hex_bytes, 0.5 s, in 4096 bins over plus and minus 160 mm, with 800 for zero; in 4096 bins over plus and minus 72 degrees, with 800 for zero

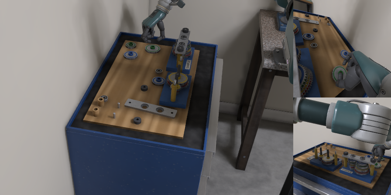R 58 780 1356, 9 98 -19, -88 -1 -47, 17, tips 17 24 107, 17 69 108, 6 44 74, -10 40 66, -22 39 59. Base. Camera 831, 2 62 78, 100 -3 0

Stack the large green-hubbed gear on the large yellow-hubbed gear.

7A57E2850800800800D28800800800800800800800800800800800800800800800800800800
